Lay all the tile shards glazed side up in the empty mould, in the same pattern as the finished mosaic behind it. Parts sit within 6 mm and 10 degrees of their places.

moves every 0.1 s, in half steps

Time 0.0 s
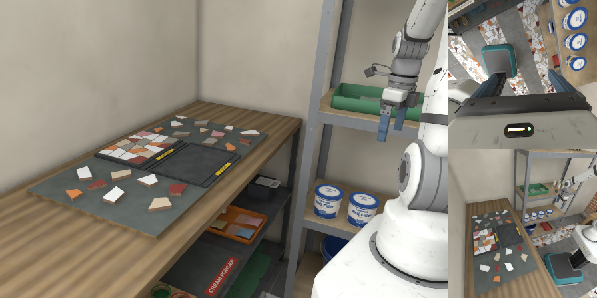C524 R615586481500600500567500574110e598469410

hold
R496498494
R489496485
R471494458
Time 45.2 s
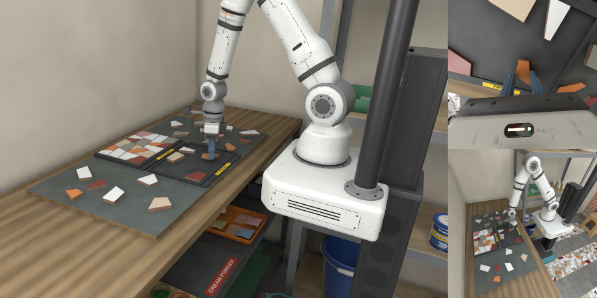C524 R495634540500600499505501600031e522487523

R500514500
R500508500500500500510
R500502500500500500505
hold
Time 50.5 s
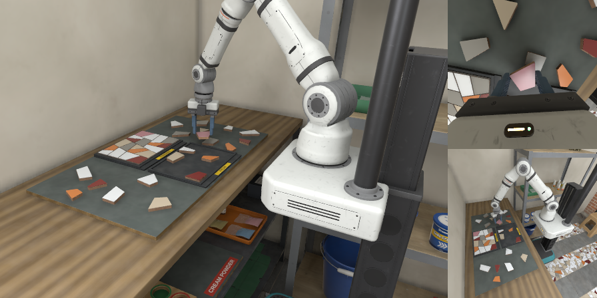C524 R484629579500600500597500477054e524496541

R468506440500600500500
R471508448499588502500
R479508459499570502500
R487506475500544500500
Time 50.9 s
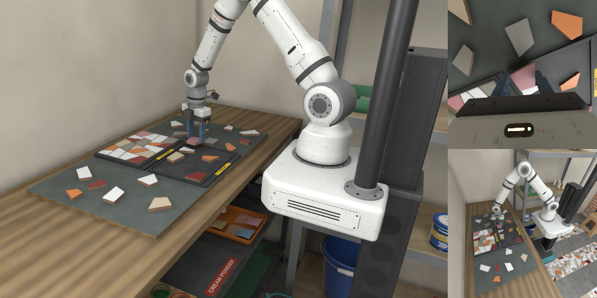C524 R479631570500600500572500430054e520495536

R492504487500524500500
hold
R501500498
hold
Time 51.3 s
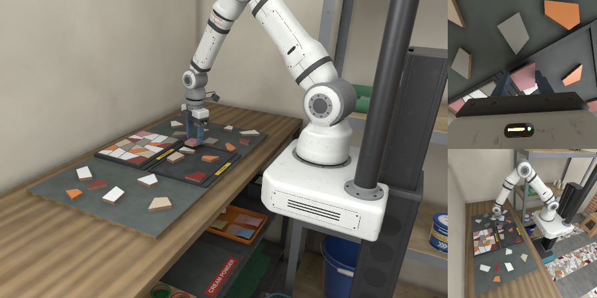C524 R478631568500600500564500423054e519496535

hold
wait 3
R498504499
R498510499
R498516499
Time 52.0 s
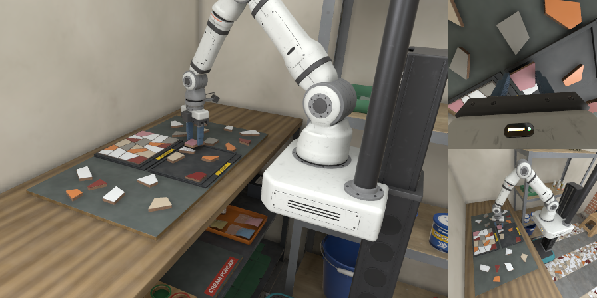C524 R478633568500600500564500423054e518496535

R500520500
R500516500502500501500
R500508500502500501510
R500502500500500500505
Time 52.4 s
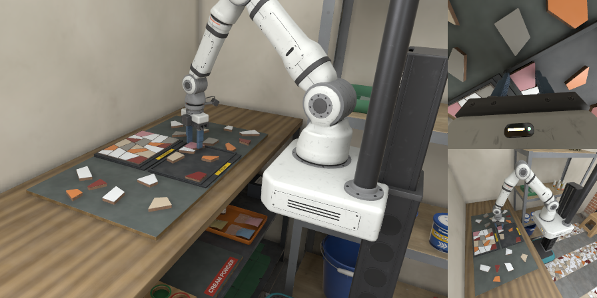C524 R478636568500600501564501423054e517498536

hold
hold
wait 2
R501494498
R499488502
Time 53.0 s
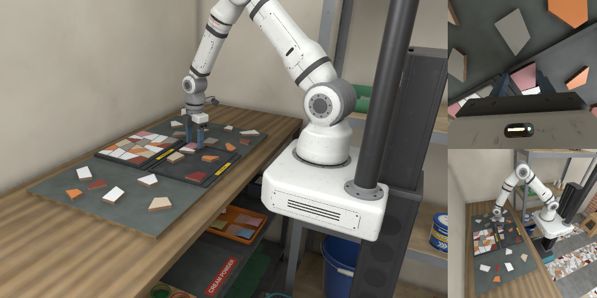C524 R478636568500600500564500423059e517498536

R496482512500494500500
R488478529500484500500
R474480558500468500500
R461486581500454500510
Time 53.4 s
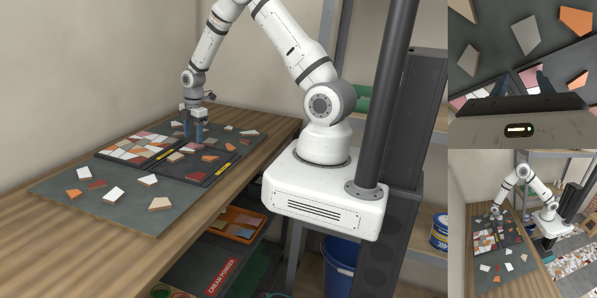C524 R475631574500600500573500432059e518498538

R453496598500446500500
R452504599500444500500
R458510589500450500500
R467512570500460500500
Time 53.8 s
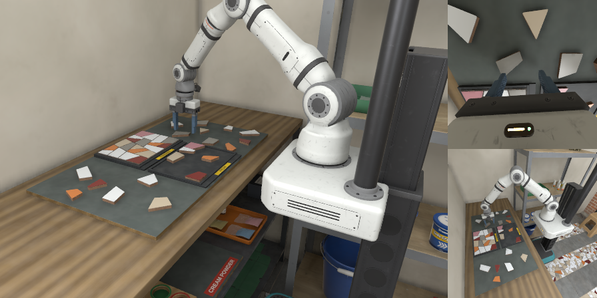C524 R465632594500600500593500464069e515509547

R479512544500474500500
R490508523500486500500
R497504508
hold
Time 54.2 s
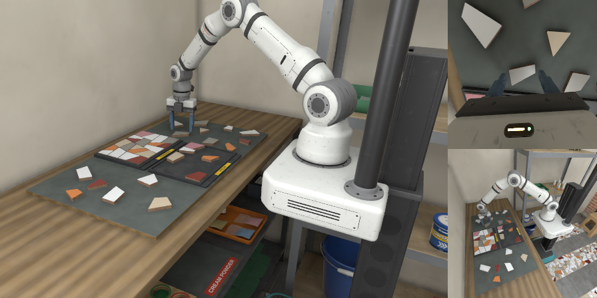C524 R462634600500600499597499477069e513515551

R500500500502500501500
hold
hold
R500506500
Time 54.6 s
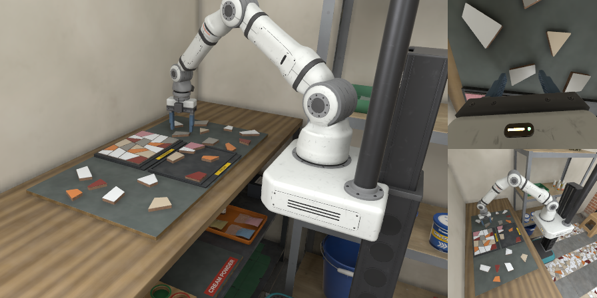C524 R462634600500600500597500477069e513515551

R500514500
R501518498
R501514498
R501508498
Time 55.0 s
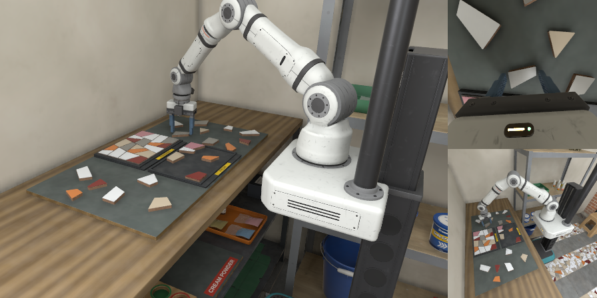C524 R462637600500600500597500477069e512516551

R500504500500500500485
hold
hold
hold
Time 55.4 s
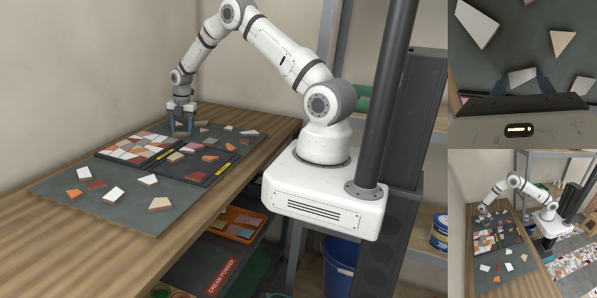C524 R462638600500600500597500477060e512517552

R500498500
R500488500500500500492
R501476496500498500500
R503464480500490500500
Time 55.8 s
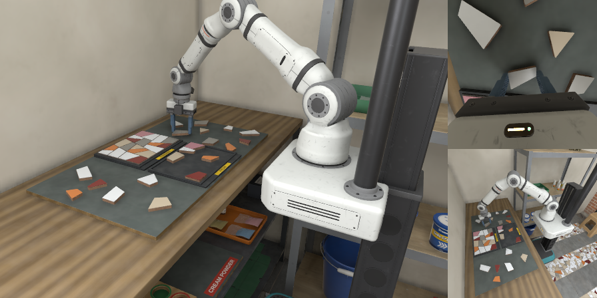C524 R462635600500600500597500477060e513515551

R504458458500482500500
R508460426500468500500
R512470398500454500500
R514484382500446500500
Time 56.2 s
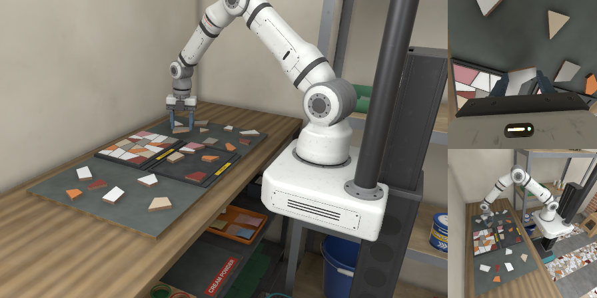C524 R464628586500600500600500500060e515504542

R514494375498444499500
R514500375498442499500
R514502375500442500500
R513506377500444500500
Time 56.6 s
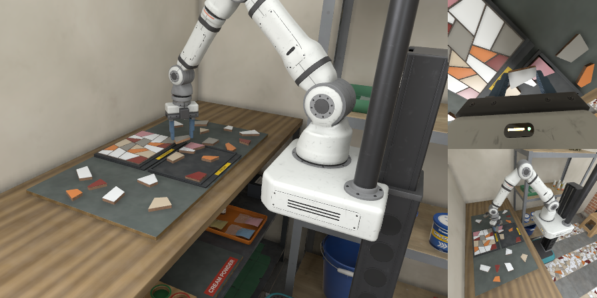C524 R467627563500600500593500536060e515495529

R512512381498448499500
R512516398498454499500
R509516419498462499500
R506514449498476499500
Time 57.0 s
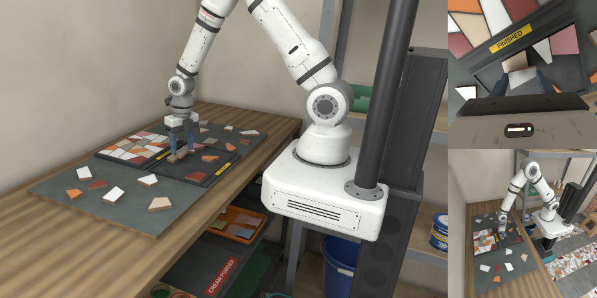C524 R469630540500600500574500567060e513492518

R502510474500488500500
R502506491
hold
hold
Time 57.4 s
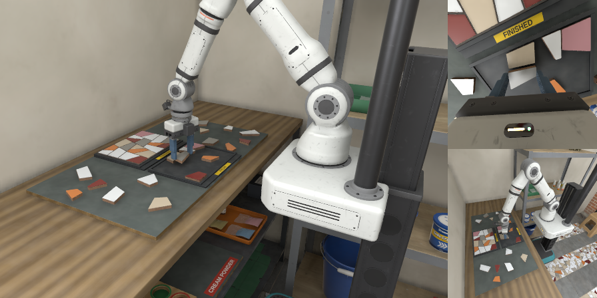C524 R470632535500600500569500573060e512492517

R500498500
hold
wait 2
R500504500
R500508500
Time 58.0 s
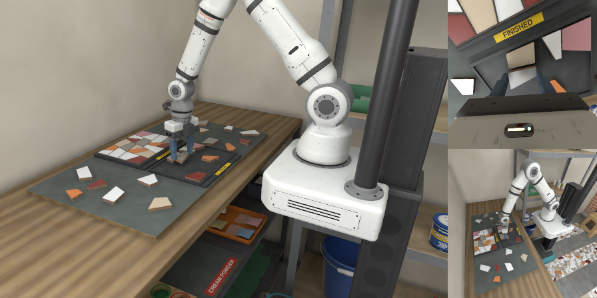C524 R470632534500600500569500573060e512492517

R500514500
R501518498
R503516500
R500508500499500502510
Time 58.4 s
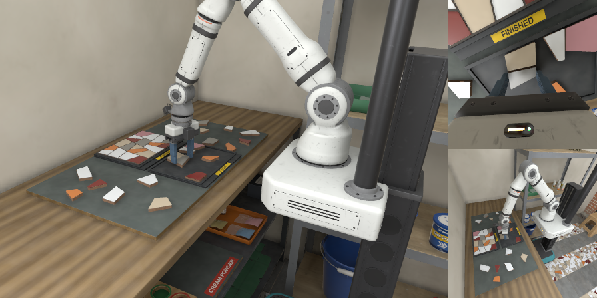C524 R470635534500600500569500573060e510494517

R500502500499500502505
hold
hold
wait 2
R500492500
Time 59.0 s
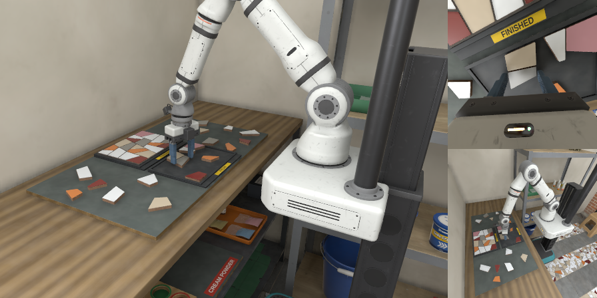C524 R470636534500600500569501573065e510494518

R498482499
R490472493
R476468479500502500500
R451472458
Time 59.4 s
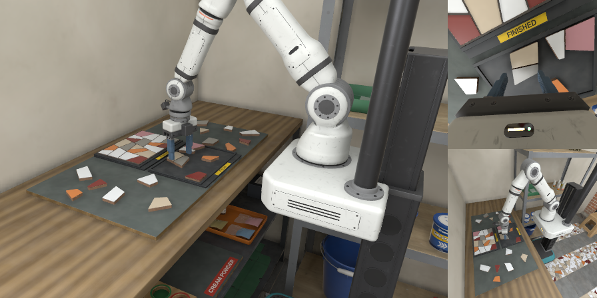C524 R469631533500600500569501573065e512492515

R427478437500504500479
R411488425500504500500
R406496421500504500500
R405500420500506500500
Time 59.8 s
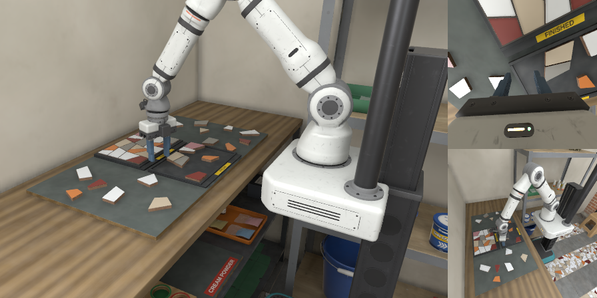C524 R451628518500600500571500570044e506495506

R403500419
R403500419499504502500
R405500420499504502500
R405500420499506502500
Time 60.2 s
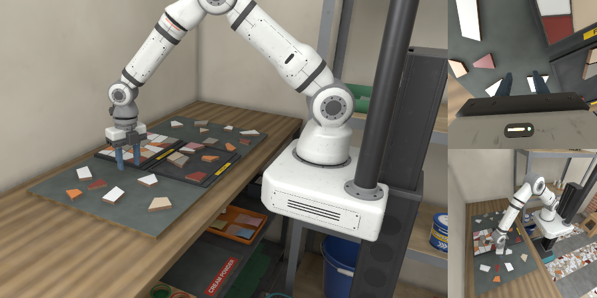C524 R430628501500600500573500568044e496503496

R404502417
R406510419500504500500
R410518424500504500500
R421524435499504502500
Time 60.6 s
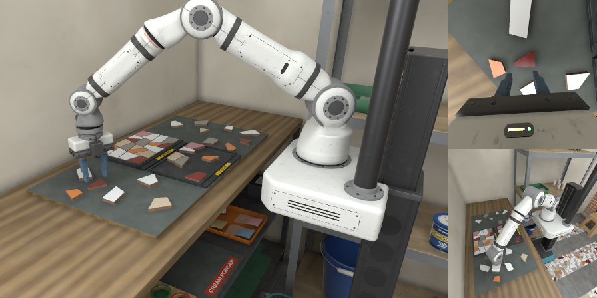C524 R413629486501600500575499566044e486518487

R437524447499504502500
R461518468
R480512483
R494506495
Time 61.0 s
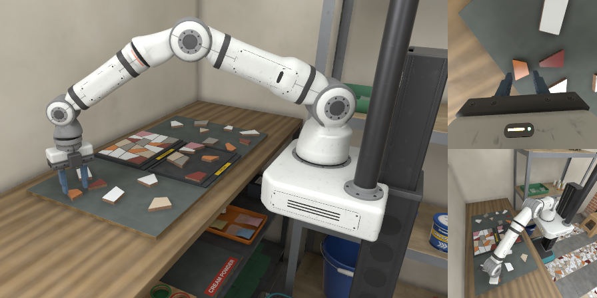C524 R401634476501600500577499564044e481529483

hold
hold
hold
hold
R500506500
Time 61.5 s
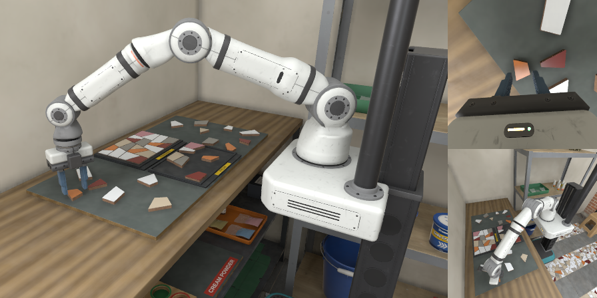C524 R401634476500600500577500564044e481529483

R500512500
R502516501
R502514501
hold
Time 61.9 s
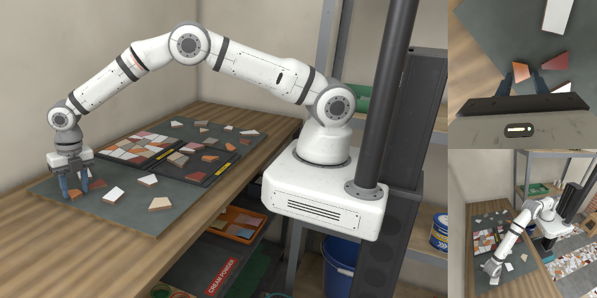C524 R401637476500600500577500564044e481530483

R500504500500500500485
hold
hold
hold
R500496500
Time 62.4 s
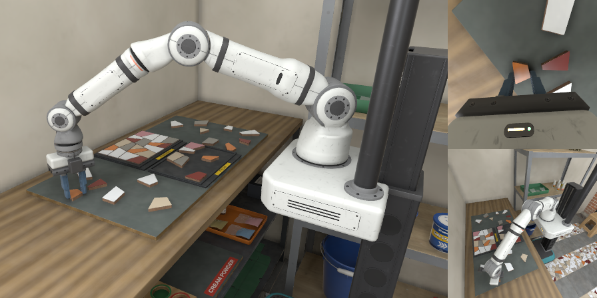C524 R401638476500600500577500564034e481531483

R500488500500500500493
R503476502500502500504
R516462512500508500500
R529454527500518500500
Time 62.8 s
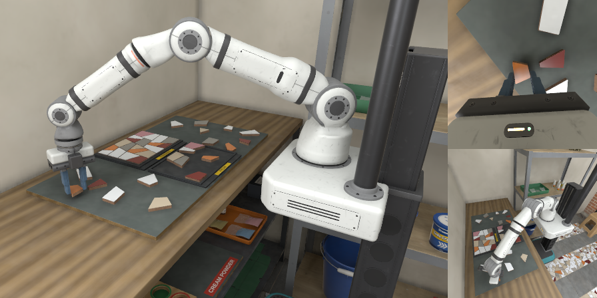C524 R402633477500600500578500562033e482527483

R552456547500530500500
R572468564500542500500
R583482576500548500500
R586494578500550500500
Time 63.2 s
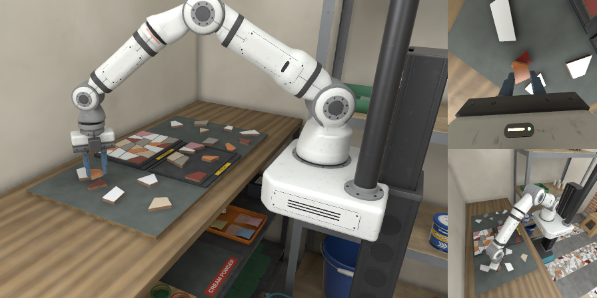C524 R413627487500600500591501542034e490511490

R587500581501552498500
R588500579500552497500
R588500579498552499500
R588502579500552500500
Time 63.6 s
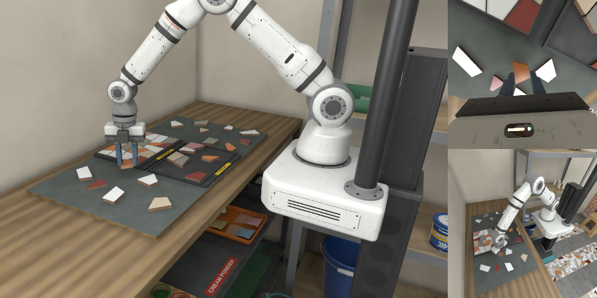C524 R434627506500600499600500501034e499501499

R585508580501550498500
R582512577501548498500
R570516566501542498500
R557518551501534498500
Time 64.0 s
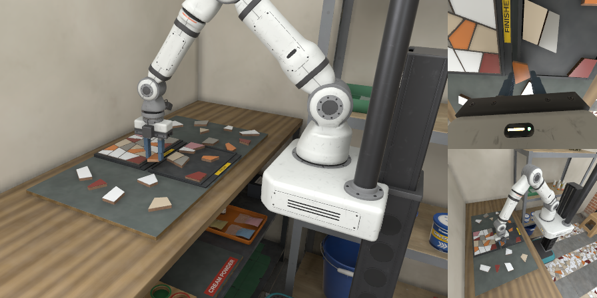C524 R449629521500600499595500470034e505496508

R536516532500522500500
R520512517500512500500
hold
hold
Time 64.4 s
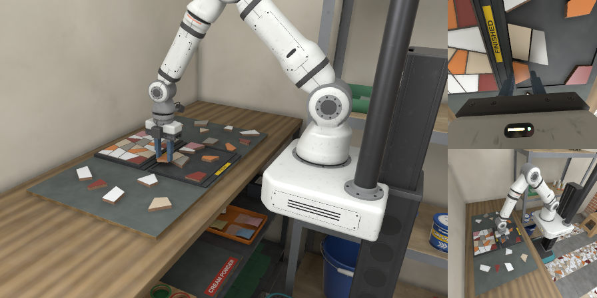C524 R456632527500600500590500456034e506496512

hold
R500500500
hold
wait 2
R500504500503500500500
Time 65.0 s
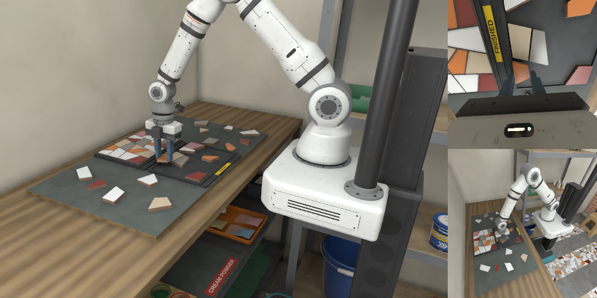C524 R456632527500600500590500456034e506496512

R500508500
R500516500
R500520500
R500516500
